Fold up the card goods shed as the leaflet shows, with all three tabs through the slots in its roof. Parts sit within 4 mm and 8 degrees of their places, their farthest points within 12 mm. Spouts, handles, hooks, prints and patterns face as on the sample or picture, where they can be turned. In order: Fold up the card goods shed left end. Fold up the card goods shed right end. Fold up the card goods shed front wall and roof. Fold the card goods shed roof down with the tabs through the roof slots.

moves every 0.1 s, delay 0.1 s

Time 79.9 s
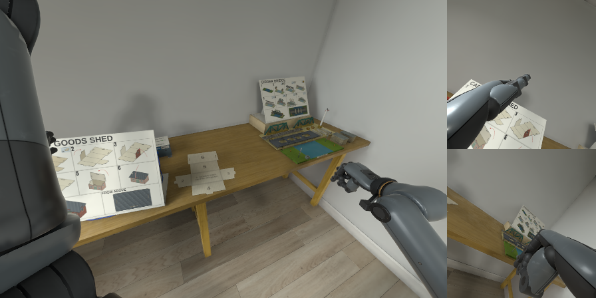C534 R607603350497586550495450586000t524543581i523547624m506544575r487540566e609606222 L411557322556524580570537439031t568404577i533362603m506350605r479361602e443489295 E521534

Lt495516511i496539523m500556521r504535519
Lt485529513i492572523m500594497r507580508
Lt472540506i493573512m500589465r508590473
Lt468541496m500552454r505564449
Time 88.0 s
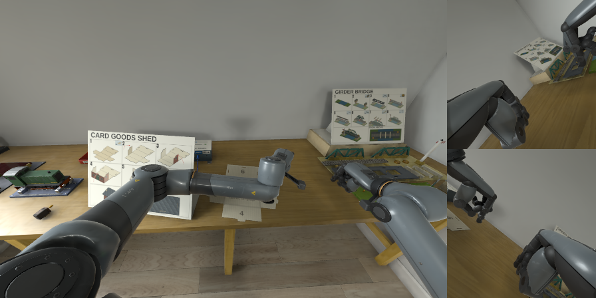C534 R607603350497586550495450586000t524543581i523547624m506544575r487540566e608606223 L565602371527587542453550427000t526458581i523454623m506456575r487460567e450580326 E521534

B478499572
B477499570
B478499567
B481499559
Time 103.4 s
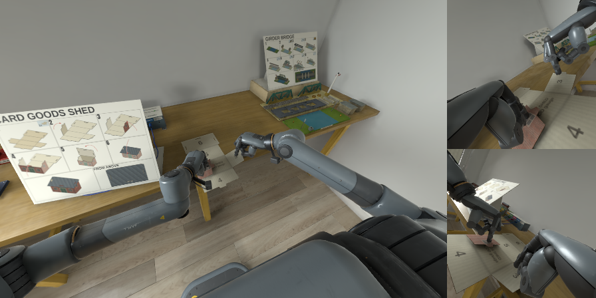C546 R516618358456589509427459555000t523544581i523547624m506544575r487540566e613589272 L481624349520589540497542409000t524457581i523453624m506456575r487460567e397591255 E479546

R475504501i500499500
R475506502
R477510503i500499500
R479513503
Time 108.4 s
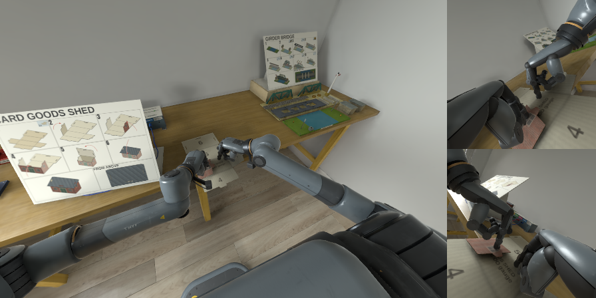C546 R499625359456589509427459554000t523544581i524548624m506544575r487540566e602599281 L481624349520589540497541409000t524456581i523453624m506456575r487460567e397591255 E479546

R503493502500502500500 L499498500
R505491502500502500500 L498495500
R506490502 L497492499i500502499
R505489502 L494489497i500501500
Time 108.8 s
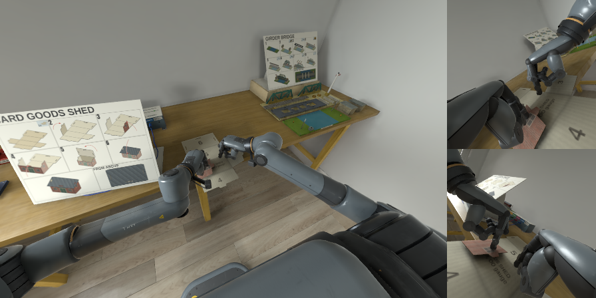C546 R501622359456589510428459555000t523544581i524548624m506544575r487540566e603599280 L480623349520589540497541409000t524456581i523453624m506456575r487460567e397591255 E479546

R505489502 L490486496i500499500
R505489502 L486485496
R506490502 L485485494i500499500
R508489503 L483485493i500501500e485484490
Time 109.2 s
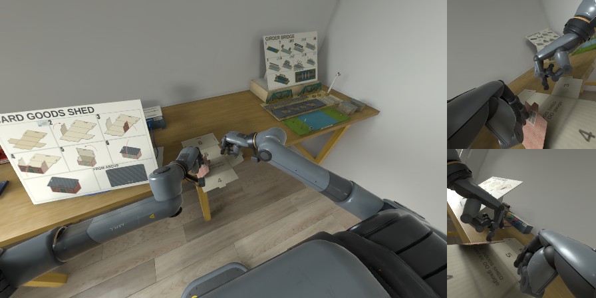C546 R503618361456589510428459555000t523544581i524548624m506544575r487540566e604596281 L476617347520589540497541409000t524456581i523453624m506456575r487460567e393588253 E479546

R510489504 L482484493i500502499
R513488506 L482484493i500501500
R513486506 L485485493
R506480501503498498500 L496481496500502504500
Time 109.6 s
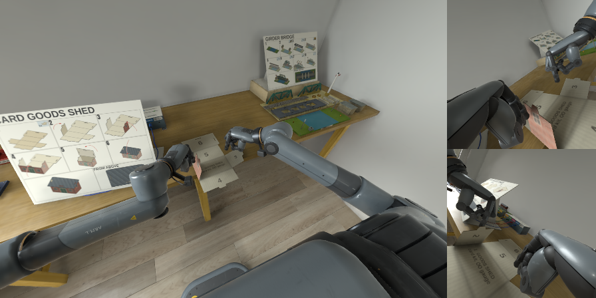C546 R508613363456589510428458555000t523544581i524548624m506544575r487540566e607592281 L468610344520589540497541409000t524456581i523454624m506456575r487460567e387581248 E479546

R495476493507496496500 L509478500501504508500
R486482487508496495500 L520483503502504509500i500501500
R481492484507498495500 L525493504502503509500e514495529
R481502485506499497500 L524503505501501507500
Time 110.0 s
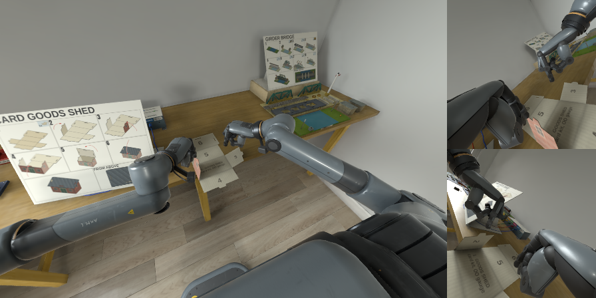C546 R505605359461591516423458548000t523544581i524548624m506544575r487540566e609589283 L473602344513590541488542410000t524456581i524452624m506456575r487460567e386576252 E479546

R484510488505499498500 L519509504500500505500
R492515493 L510512502500500503500
R500516498 L500512499
R506512502 L494509496
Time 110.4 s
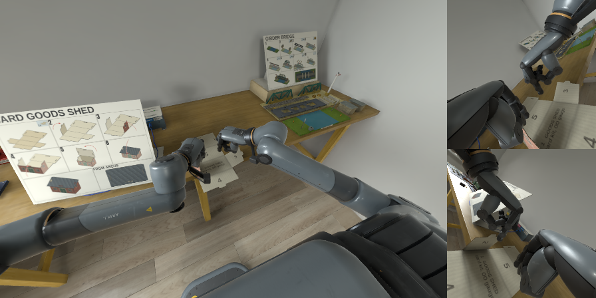C546 R500609355464591521421458545000t523544581i524548624m506544575r487540566e606593282 L479606346507591541485542410000t524456581i524452624m506456575r487460567e392577261 E479546

R508505504 L491504495
R509501505 L491501496
R508500504 L492500497
R506500502 L495500497
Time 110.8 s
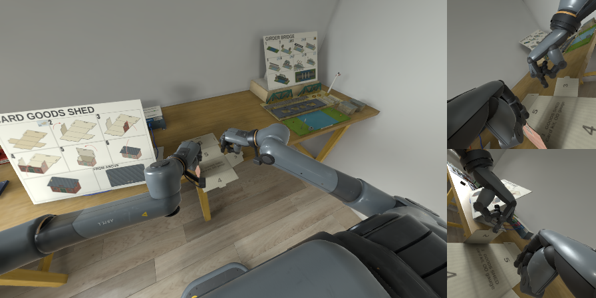C546 R503611357463591521421458545000t523544581i524548624m506544575r487540566e608592281 L475608344507591541485542411000t524456581i524452624m506456575r487460567e390578257 E479546

R504500502 L497500498
L498500499
hold
hold
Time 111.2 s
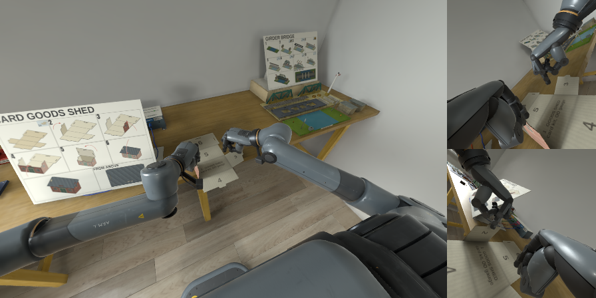C546 R505612358463591521421458545000t523544581i524548624m506544575r487540566e609590280 L474608343507591541485542410000t524456581i524452624m506456575r487460567e389578256 E479546

hold
hold
hold
L500499500
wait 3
R505500504499502501500 L499500499
R511501509497503502500
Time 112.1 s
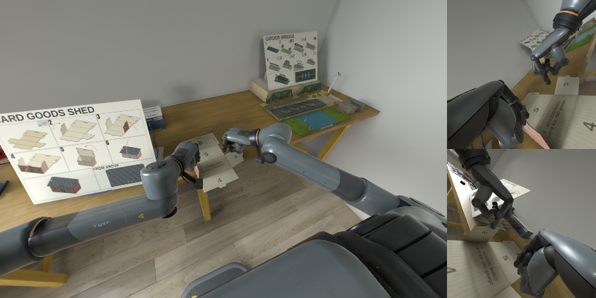C546 R505611358463591521421458545000t523544581i524548624m506544575r487540566e609590280 L474608343507591541485542410000t524456581i524452624m506456575r487460567e389578256 E479546

R518504514495503503500 L498500499
R523506518494503503500 L498500499
R525507520494502503500 L498500499
R525508521495502504500 L499499499500499501500
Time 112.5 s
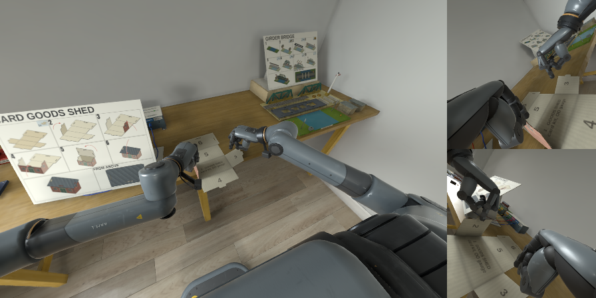C546 R513613364460590516426458552000t523544581i524548624m506544575r487540566e611587280 L473608343507591541485542410000t524456581i524452624m506456575r487460567e388578255 E479546

R525511521495501503500 L504498503500496504500
R523513518496500502500 L511498507500492507500e518500526
R517512513498500501500 L514499510499491508500
R510511507 L513499510498491507500
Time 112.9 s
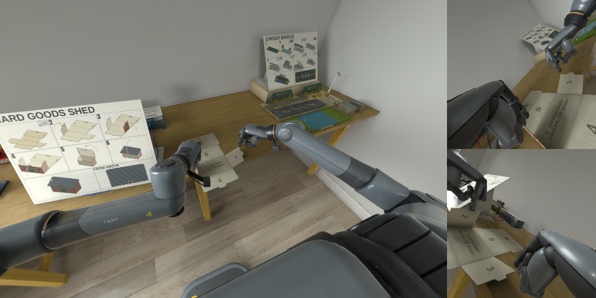C546 R523618372456589511428458555000t523544581i524548624m506544575r487540566e611586281 L476607345498591541489541409000t524456581i524452624m506456575r487460567e392578260 E479546

R506509504 L512500509498492507500
R504509503 L511502509498492506500
R502511502 L511510511497492506500
R500512500 L510518512496493506500
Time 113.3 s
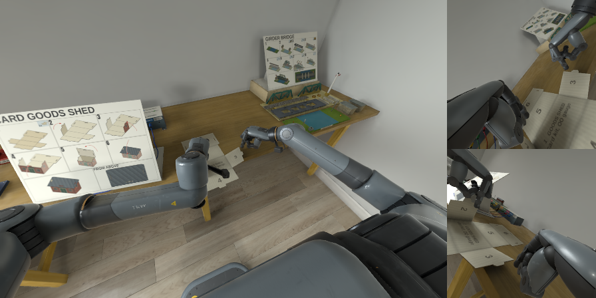C546 R526623374456589510428458556000t523544581i524548624m506544575r487540566e610587281 L481608349484592537497537407000t524456581i524452624m506456575r487460567e403579271 E479546

R497509499 L506524508497496504500e517504510
R496506498 L501527503499498502500e507506502
L498525500e502508497
L497521499
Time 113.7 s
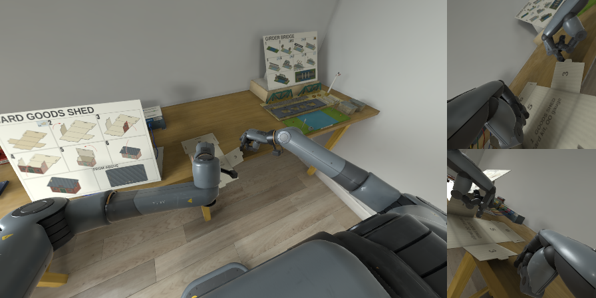C546 R525626374456589510428458556000t523544581i524548624m506544575r487540566e609589281 L482619352477592532501533406000t524456581i524452624m506456575r487460567e410581276 E479546

L499515499
L500509500
L500506500
R499500500 L500505500
